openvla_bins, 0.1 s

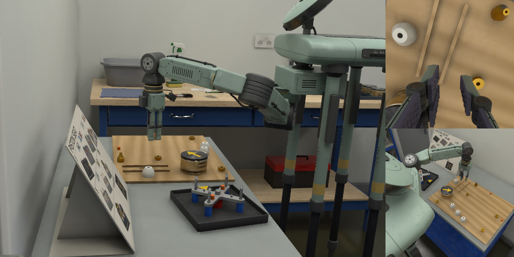R -139 18 1626, -4 97 26, -47 -24 85, 25. Base. Camera 1415, 5 -97 -25

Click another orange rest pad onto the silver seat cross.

116 124 143 127 129 130 53 128 128 128
